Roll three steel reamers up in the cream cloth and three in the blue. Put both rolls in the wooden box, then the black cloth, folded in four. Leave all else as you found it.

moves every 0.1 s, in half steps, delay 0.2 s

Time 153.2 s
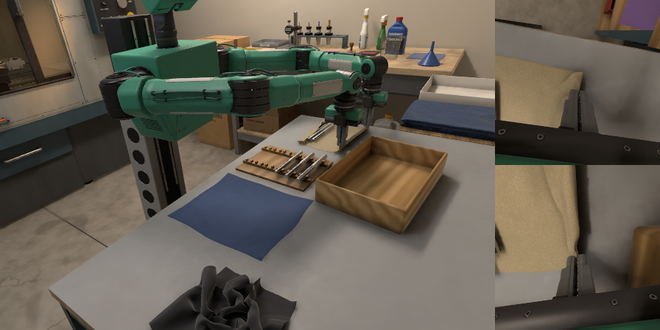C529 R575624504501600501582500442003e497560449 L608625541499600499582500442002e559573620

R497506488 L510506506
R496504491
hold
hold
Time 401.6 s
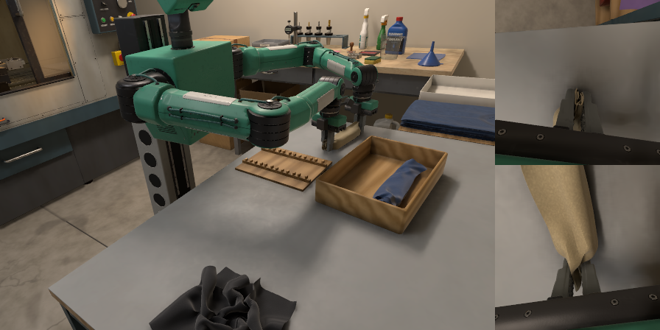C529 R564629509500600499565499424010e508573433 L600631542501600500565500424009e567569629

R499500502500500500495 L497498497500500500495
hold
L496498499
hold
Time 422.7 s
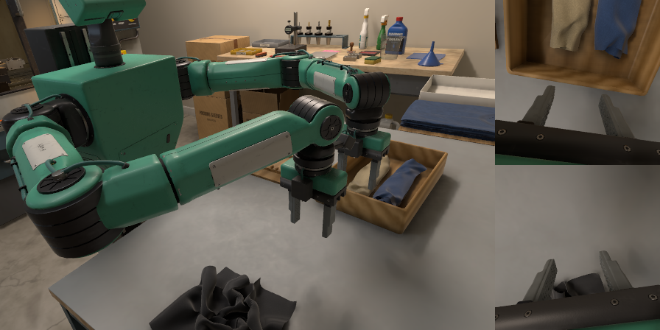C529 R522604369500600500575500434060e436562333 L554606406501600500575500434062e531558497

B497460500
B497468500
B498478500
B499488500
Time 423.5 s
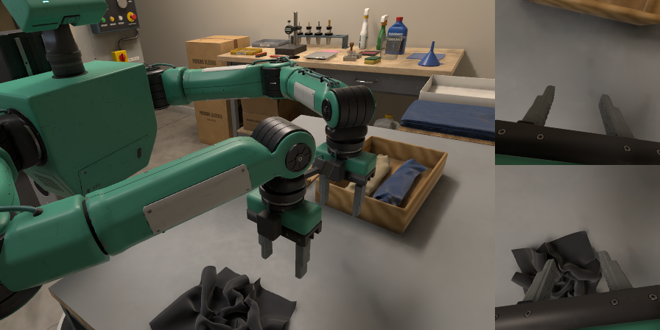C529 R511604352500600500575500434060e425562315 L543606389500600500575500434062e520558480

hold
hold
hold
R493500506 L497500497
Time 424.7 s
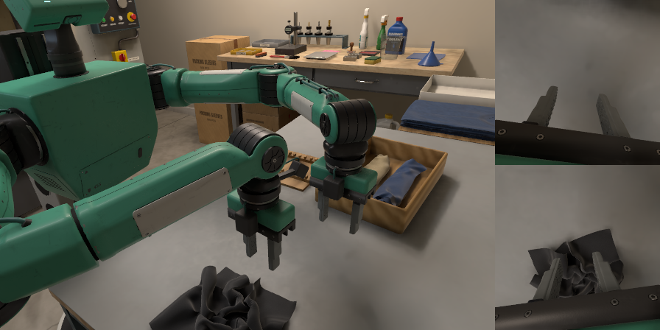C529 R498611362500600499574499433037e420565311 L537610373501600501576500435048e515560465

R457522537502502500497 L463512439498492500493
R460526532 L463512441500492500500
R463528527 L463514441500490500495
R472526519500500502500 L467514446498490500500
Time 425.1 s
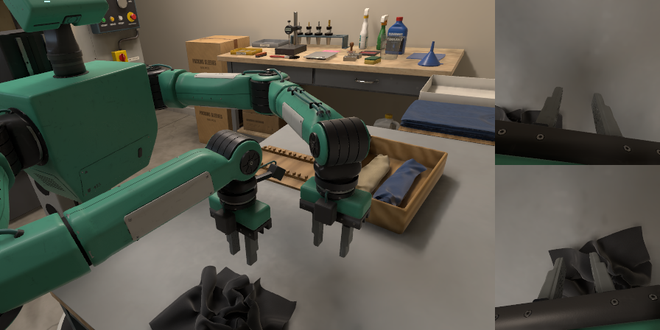C529 R489617369501600500574499432034e417569310 L530613360500600501580500440036e509561452

R479524515 L470512454498492500500
R486516511 L480506470
R492510508 L488502482500498498500
R495504505 L492500494
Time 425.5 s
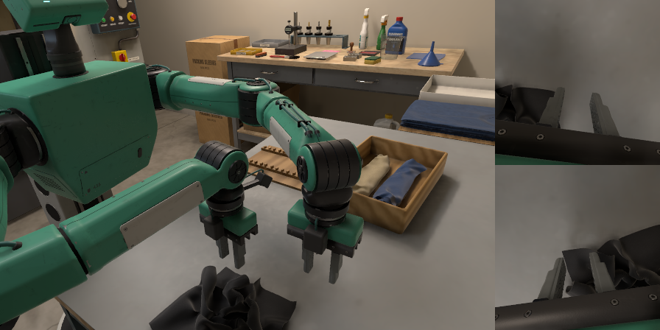C529 R485621371500600500574500432034e416572309 L525616351500600500583500444036e502563442

L496498501500500500497
hold
hold
hold
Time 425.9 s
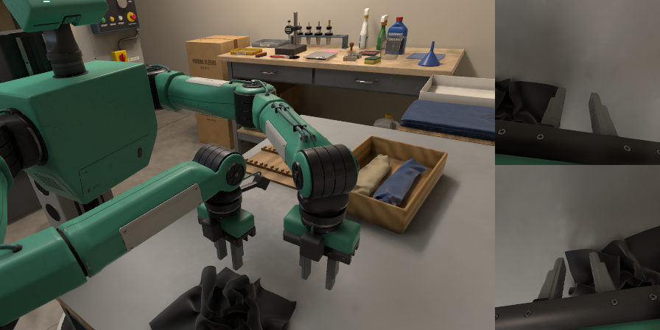C529 R485622371500600500574500432034e416572309 L524616350500600500583500444033e500563440

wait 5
R499504502
R499510502
R498520500
R498526500
R500524500
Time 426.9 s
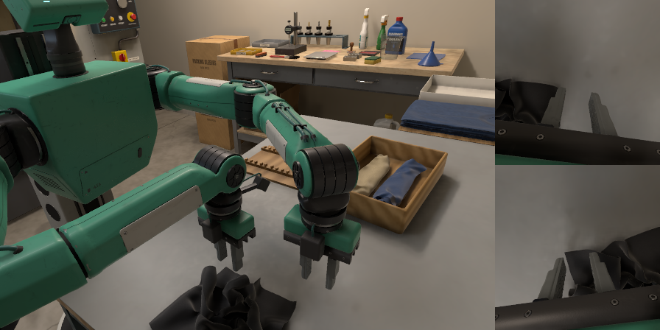C529 R485624371500600500574500432034e416573309 L524616350500600500583500444033e501563440

R500516500
hold
R499500502
hold
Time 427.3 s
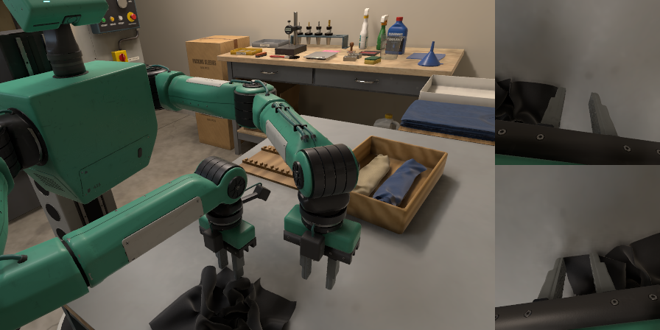C529 R485629371500600500574500432034e415575309 L524616350500600500583500444033e501563440

hold
R499500502
R499502502
R499504502
R499506502
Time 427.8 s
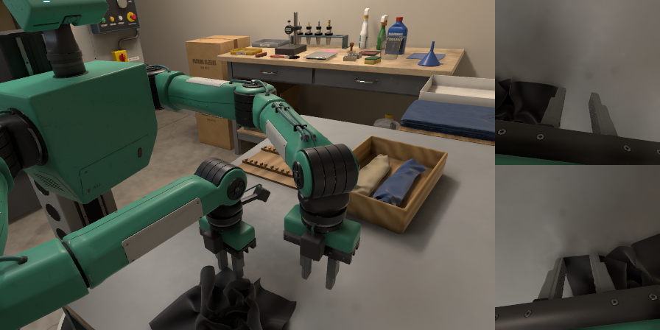C529 R485629371500600500574500432034e415576309 L524616350500600500583500444033e501563440

R499506502
R499508502
R499506502500500500492
R497506505
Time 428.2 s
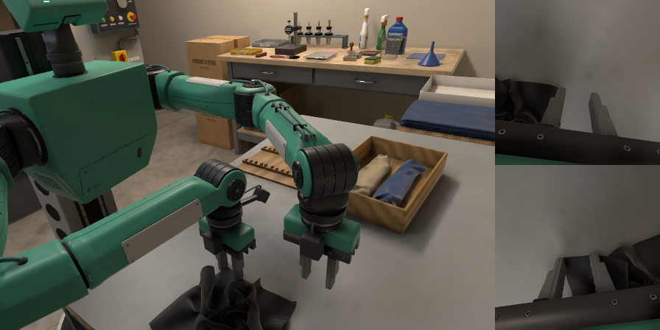C529 R485629371500600500574500432034e415576309 L524616350500600500583500444033e501563440

R496506507500500500490
R494506508
R492506508500500502492
R492506508
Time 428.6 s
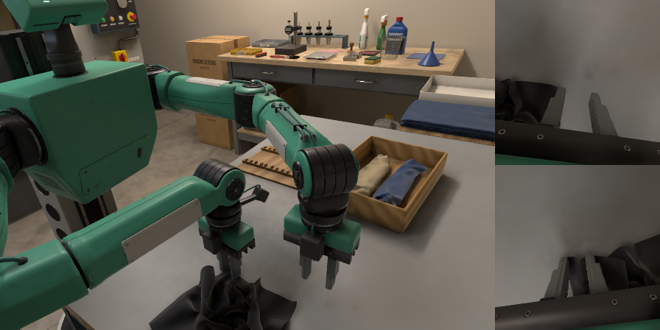C529 R485629372501600500574499432023e415576309 L524616350500600500583500444033e500563440

R494504508500500500496
R494504508
R493506506500500500494
R493506506500500502494
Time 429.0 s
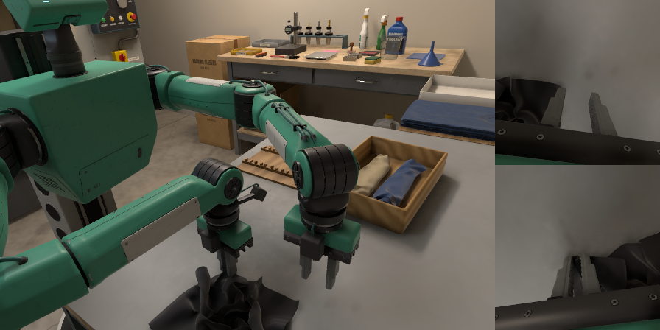C529 R484629373501600500574499432011e415576309 L524616350500600500583500444033e500563440

R493506506
R493504506
R493504506
hold
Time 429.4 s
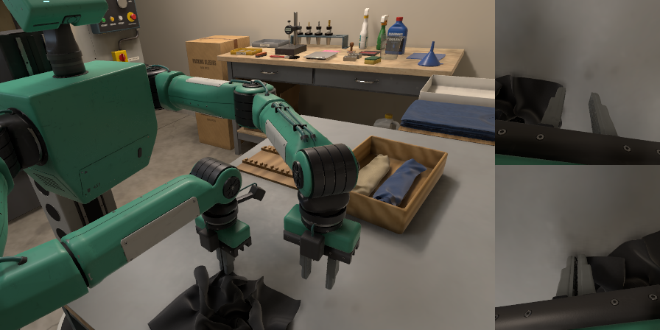C529 R483629373500600500574500432003e415576309 L524616350500600500583500444033e500563440

R497506503
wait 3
R497502503
R495498503 L495500503
R493492506500498500500 L489504505
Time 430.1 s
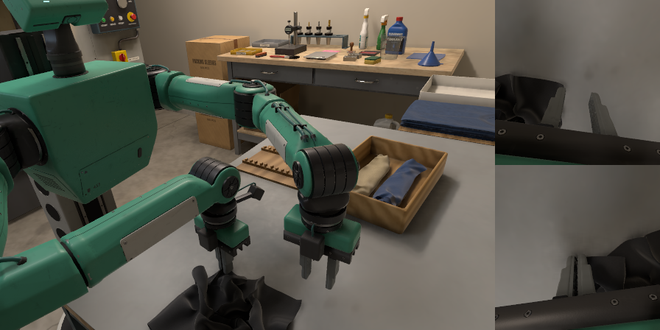C529 R482629374500600500574500432003e415576309 L524616350500600500583500444033e500563440

R488486509500496500500 L483506508498498500500
R481486515498492500500e500500500 L476510510e509504512
R476490518498488500500e500498500 L468516512500496500500
R472494519500486500500e495500497 L466518512
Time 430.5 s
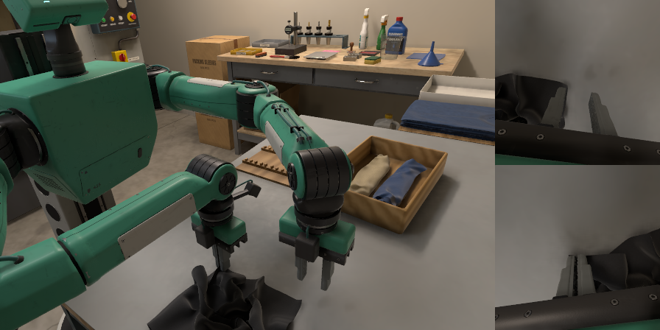C529 R479627376500600500576500436003e415576308 L520618351500600500584500445033e503564443

R470496520500486500500e495500497 L464518513500496500500
R475498516500490502500e498500499 L472514511
R484496512500492502500 L481508509
hold
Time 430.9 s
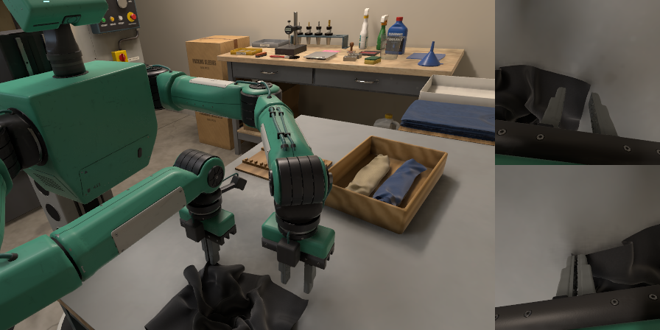C529 R474627379500600500582500443003e414575308 L513622353500600500585500448033e505565446

L497500503
hold
hold
L503500503500504500500
L507504504500510500500
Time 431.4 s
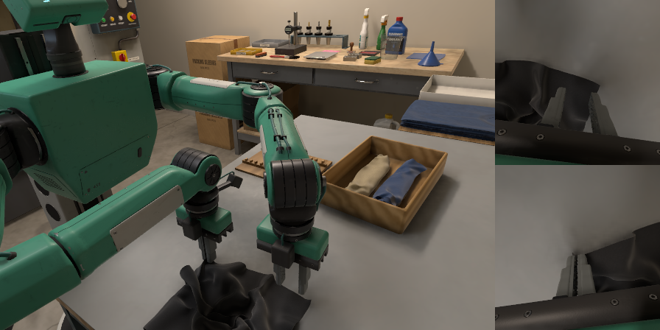C529 R473627379499600500583500444003e414575308 L513622353500600500585500448033e505566446

L514512507500514500500
L516518508500518500500
L512522507500514500500
L505526505
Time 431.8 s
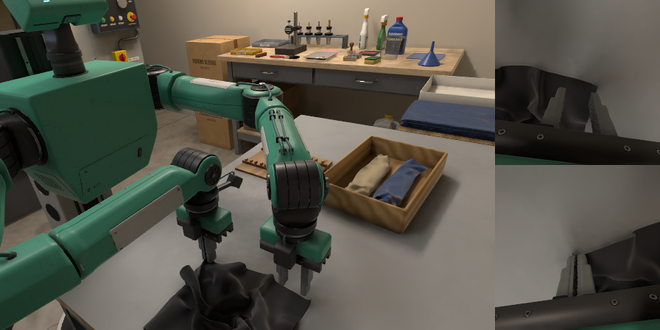C529 R473627379499600500583500444003e414575308 L515624354500600500581500441033e505567447

L501522504
L499514502
hold
hold
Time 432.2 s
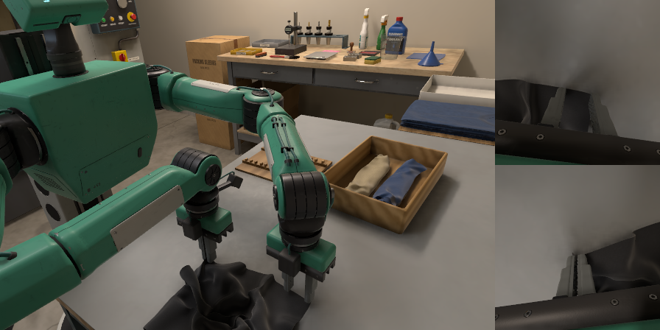C529 R473627379499600500583500444003e414575308 L516630354500600500578500437033e505570447

hold
L499500502
L499502502
L499506502
L499506504
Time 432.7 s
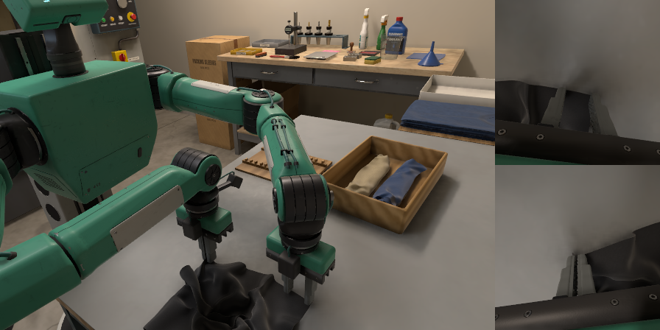C529 R473627379499600500583500444003e414575308 L516630354500600500578500437033e505570447

L499506504
L500506502
L500506502500500500492
L502506501
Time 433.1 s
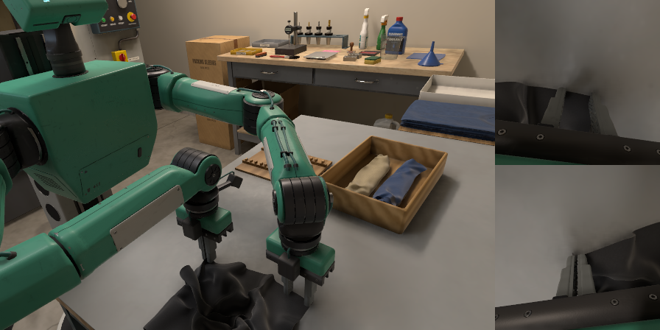C529 R473627379499600500583500444003e414575308 L516631354500600500578500437033e505571447

L504506499500502498490
L506506499500500498496
L506506499500500500490
L506506499
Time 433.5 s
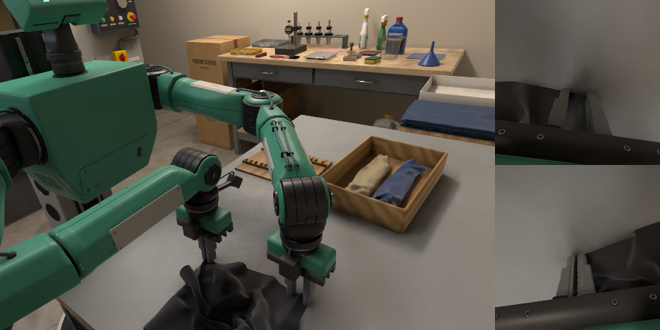C529 R473627379499600500583500444003e414575308 L517631354500600500578500437022e505571446

L504506499500500500497
L506506499
L506504499500500500495
L504506499
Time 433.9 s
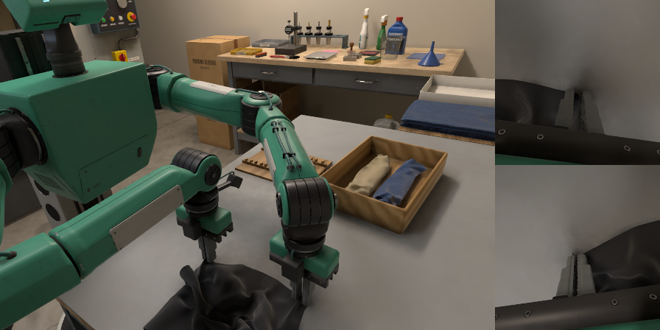C529 R473627379499600500583500444003e414575308 L518631353500600500578500437011e504571445

L502506500
L504506499
hold
L500504502
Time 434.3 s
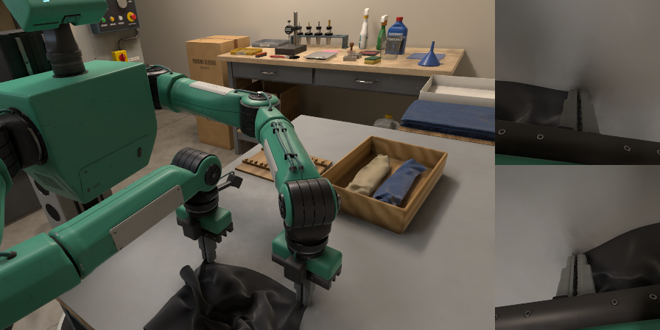C529 R473627379499600500583500444003e414575308 L519631352500600500578500437003e503571444

hold
L500506502
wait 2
R499500502500500500497 L501506504500500498497
hold
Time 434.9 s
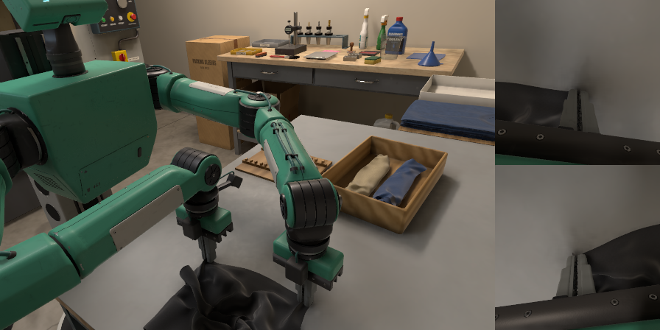C529 R473627379499600500583500444003e414575308 L519631352500600500578500437003e503571444

hold
R500498502
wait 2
R500496502500498500500 L500500502500496500500
R499490502500496500500 L500490502500492500500
R497480503500494500500 L499474504500486500500
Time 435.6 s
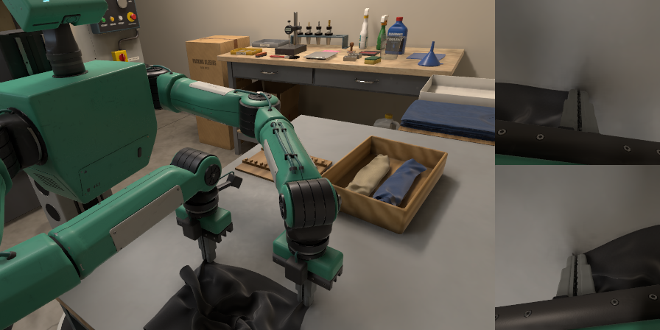C529 R473627379499600500583500444002e414575308 L519631352500600500578500437002e503571444

R492470502500490498500 L498456509500480500500
R488460501500484498500 L495444515500476500500
R484452500498480500500 L495438524500474500500
R477444499499478502500 L493436532500474500500
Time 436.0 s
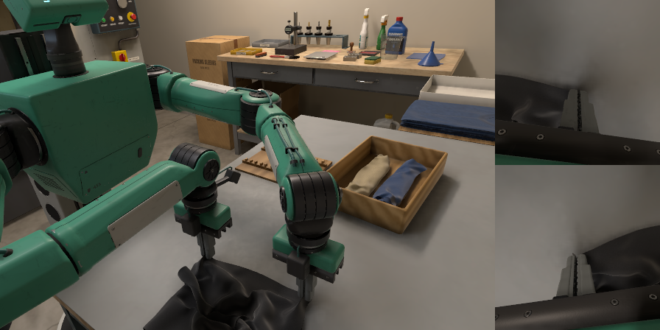C529 R472621379500600500587500450002e413572307 L519623353500600500586500449002e504567445

R475440498500476502500 L493438539500474500500e521468536
R473438498500474500500 L491438541500474500500
R472440496500474500500 L487440540500474502500
R474440496500474502500 L487440540500474502500
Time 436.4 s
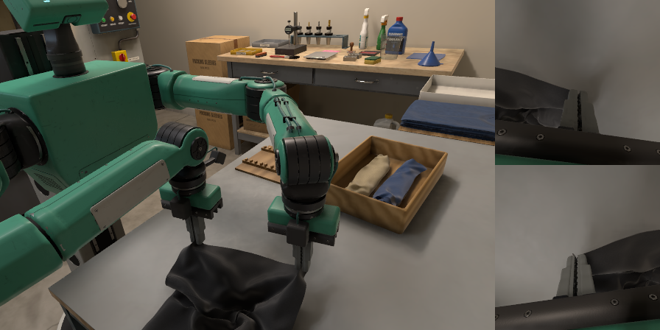C529 R468610378500600500593500464002e410566305 L518612359501600500593499464002e509560453

R476442495500476502500 L487442542500476500500
R478444495500476500500e485462495 L485442543500476500500
R478444495498474500500e480444494 L483442543500474502500e512472532
R478444495498474500500e481452496 L483444543500474502500e510468535
